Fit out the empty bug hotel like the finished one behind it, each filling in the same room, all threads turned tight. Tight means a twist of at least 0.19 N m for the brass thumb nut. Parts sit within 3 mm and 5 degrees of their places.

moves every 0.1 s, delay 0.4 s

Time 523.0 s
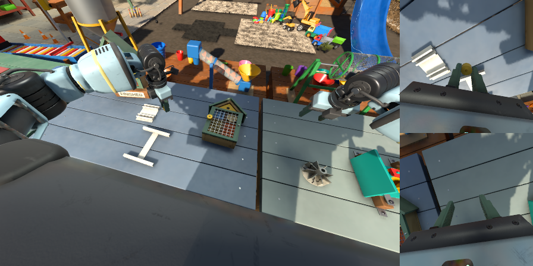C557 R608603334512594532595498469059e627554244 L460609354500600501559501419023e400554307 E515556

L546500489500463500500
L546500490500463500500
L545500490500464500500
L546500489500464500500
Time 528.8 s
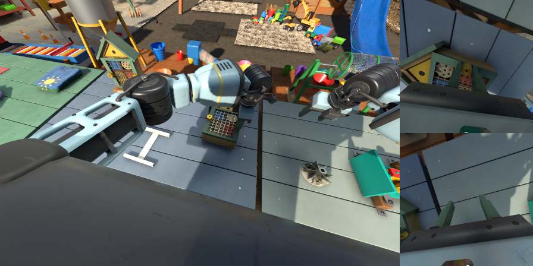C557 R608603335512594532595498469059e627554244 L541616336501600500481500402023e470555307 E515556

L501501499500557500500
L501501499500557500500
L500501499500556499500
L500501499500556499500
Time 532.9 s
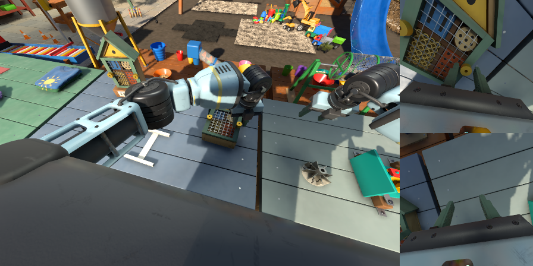C557 R608603334512594532595499469059e627554244 L541616336501600500598499519034e469559307 E515556

L501500499499445500500
L500500500499457500500
L500500500500479500500
L500500500500494500500
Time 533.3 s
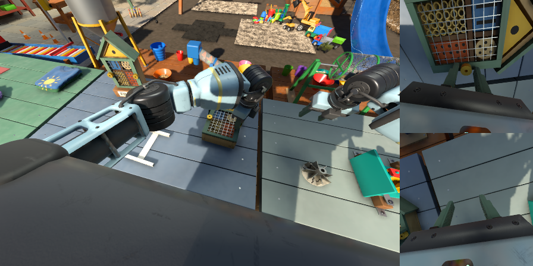C557 R608603335512594532595498469059e627554244 L541616336501600500553500585034e470560306 E515556

hold
hold
L500500500500501500466
hold
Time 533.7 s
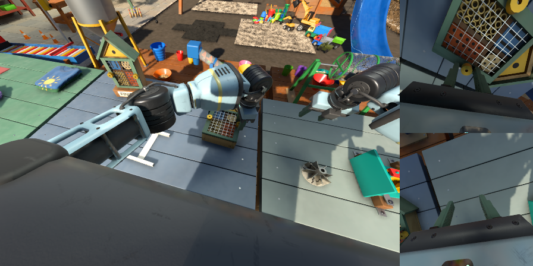C557 R608603334512594532595499469059e627554244 L542616336501600500496500600034e470562306 E515556

hold
hold
L500500500500512500500
L500500500501534500500
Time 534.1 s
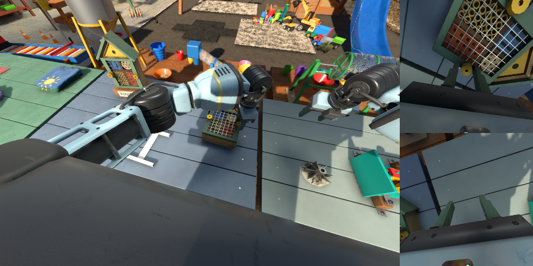C557 R608603335512594532595498469059e627554244 L542616336501600500496500600032e470562306 E515556

L500500500501549500500
L500500500501555500500
L500500500501556500500
L500500500501555500500
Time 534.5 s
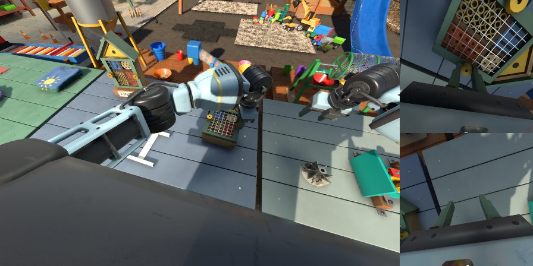C557 R608603334512594532595498469059e627554244 L542616336501600500502500600023e470561306 E515556

L500500501501556499500
L500500501500556499500
L500500501501556499500
L500500501501556499500
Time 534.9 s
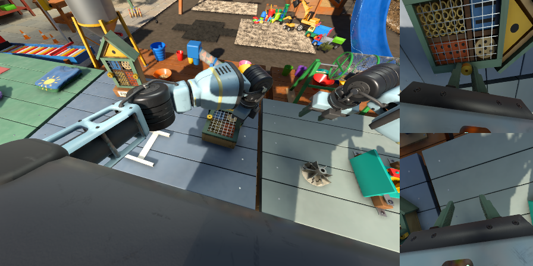C557 R608603334512594532595498469059e627554244 L542616336501600500571500570023e470560306 E515556

L501500501500556499500
L501500501500556499500
L501500501500555499500
L501500500500555499500
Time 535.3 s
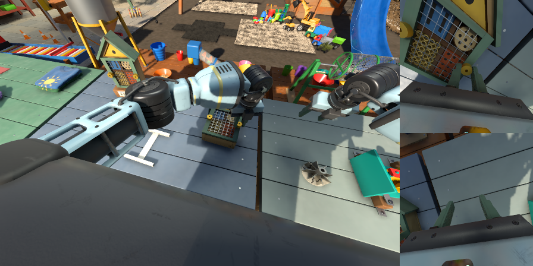C557 R608603335512594532595498469059e627554244 L541616336500600500600500495023e470558307 E515556

L501500500500555499500
L501500500500556499500
L501500500500556499500
L501500500500556499500
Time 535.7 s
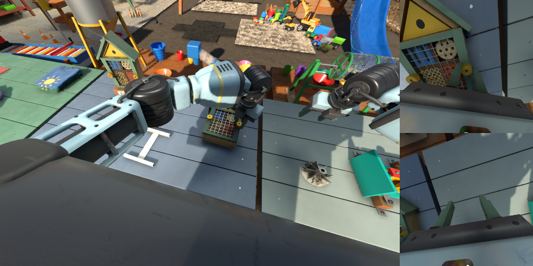C557 R608603335512594532595498469059e627554244 L541616336500600500565500424023e470556307 E515556

L501500500500556499500
L501500499500556499500
L501500499500556499500
L501500499500556499500
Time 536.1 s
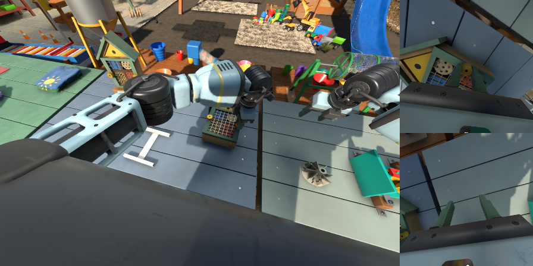C557 R608603334512594532595498469059e627554244 L541616336500600500488500401023e470555307 E515556

L501500499500556499500
L501500499500556499500
L500500499500556499500
L500500499500556499500
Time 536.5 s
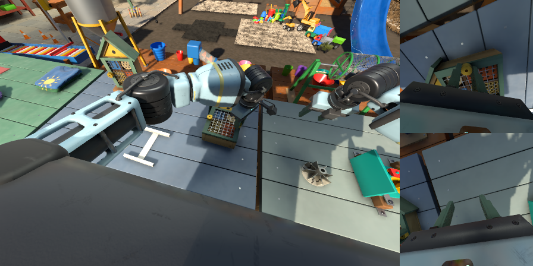C557 R608603334512594532595498469059e627554244 L541616336500600500419500441023e470554307 E515556

L500500499500556500500
L500500499500556500500
L500500499500543500500
L500500499500521500500
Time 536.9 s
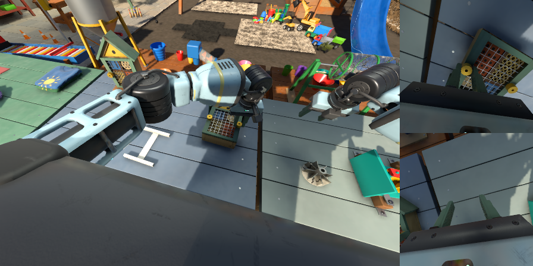C557 R608603334512594532595498469059e627554244 L541616336501600500400501509023e470554307 E515556

L499500499500506500500
hold
hold
L500500500500499500511
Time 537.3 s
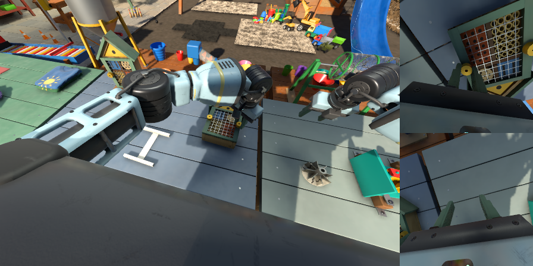C557 R608603334512594532595498469059e627554244 L542616336501600500442500581023e470553307 E515556

hold
hold
hold
L499500500500488500500
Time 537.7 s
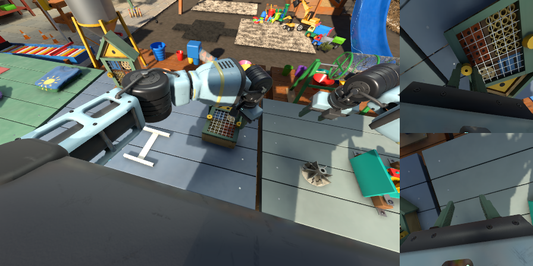C557 R608603334512594532595499469059e627554244 L542616336501600500447500585023e470553308 E515556

L499500500500466500500
L500500500499450500500
L500500500499445500500
L500500500500445500500
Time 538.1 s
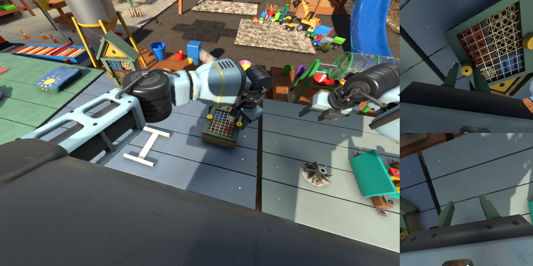C557 R608603335512594532595498469059e627554244 L542616336501600500446500584034e470553308 E515556

L500500500500445500500
L500500500500444500500
L500500500499444500500
L500500500499445500500
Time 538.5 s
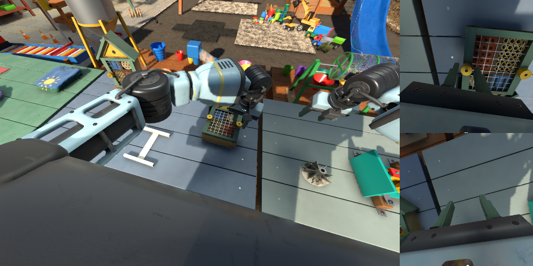C557 R608603334512594532595498469059e627554244 L542616336501600500407501536034e470553308 E515556

L500500500499444501500
L500500500500444501500
L500500500500445500500
L500500500500444500500
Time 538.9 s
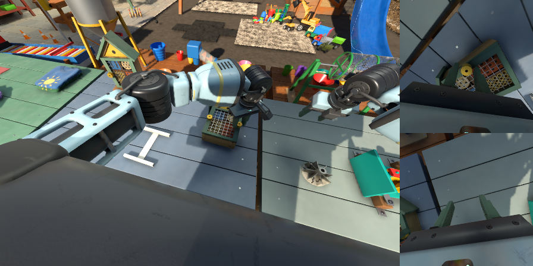C557 R608603335512594532595498469059e627554244 L542616336501600500410501456034e469554308 E515556

L500500500500444500500
L500500500500445500500
L500500500499445500500
L500500500499444500500e501506499
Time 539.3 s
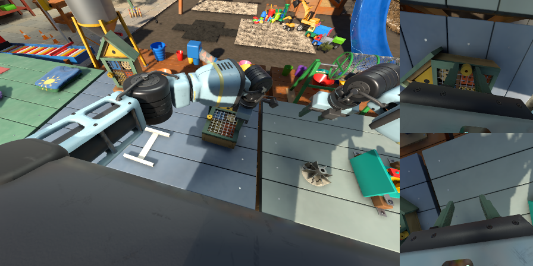C557 R608603335512594532595499469059e627554244 L541616336501600500471500404034e470555307 E515556

L500500500500444501500
L500500500500444501500
L501500500500444500500
L500500500500445500500
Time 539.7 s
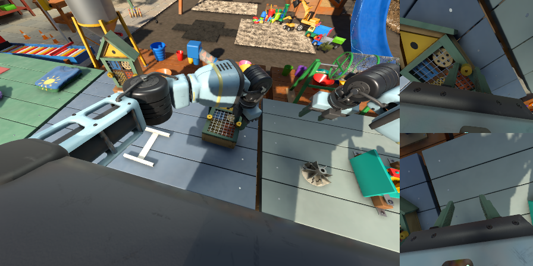C557 R608603335512594532595499469059e627554244 L541616336501600500541500409034e469556307 E515556

L500500500499445500500
L500500500499444500500
L500500499500444501500
L500500500500444501500
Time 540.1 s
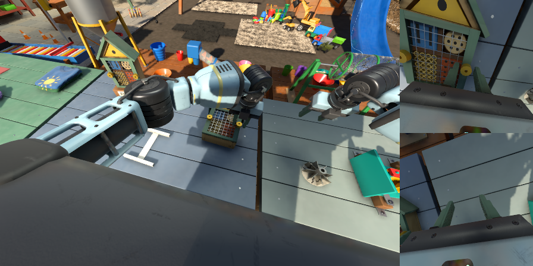C557 R608603335512594532595499469059e627554244 L542616336501600500598499479034e470558307 E515556

L500500500500445500500
L500500500499445500500
L500500500499445500500
L500500500500456500500
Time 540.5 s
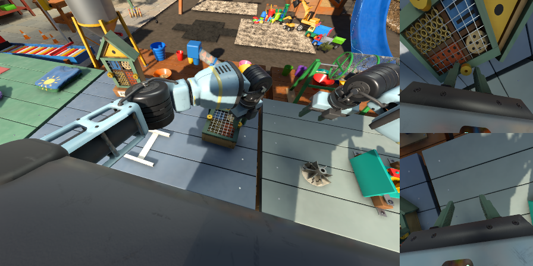C557 R608603334512594532595498469059e627554244 L541616336501600500582499557034e470559306 E515556

L500500500500478500500
L500500500
hold
hold
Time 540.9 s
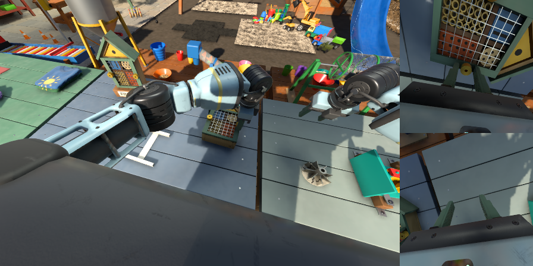C557 R608603334512594532595498469059e627554244 L541616336501600500515500599034e470560306 E515556

L500500500500500500466
hold
hold
hold
L500500500500513500500
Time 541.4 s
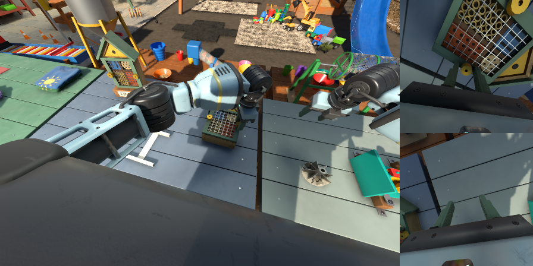C557 R608603334512594532595498469059e627554244 L541616336501600500495500600034e470561306 E515556

L500500500501534500500
L500500500501550500500
L500500500501555500500
L500500500501556500500
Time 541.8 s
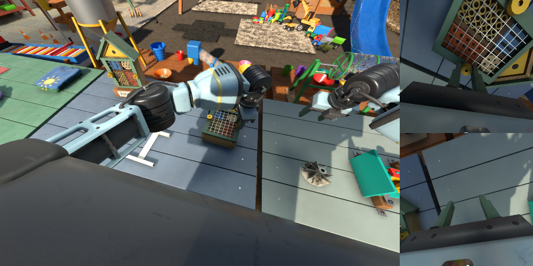C557 R608603334512594532595498469059e627554244 L541616336501600500497500600023e470561306 E515556

L500500500501556500500
L500500500501556499500
L500500501500556499500
L500500501500555499500
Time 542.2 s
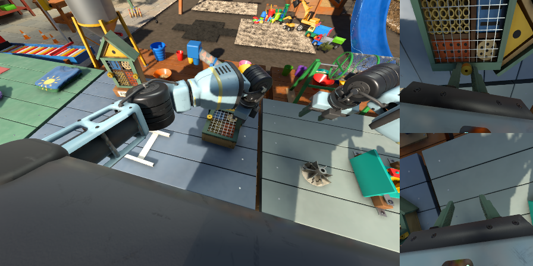C557 R608603334512594532595498469059e627554244 L541616336501600500564500577023e470559306 E515556

L500500501501555499500
L501500501501555499500
L501500501501556499500
L501500501501556499500
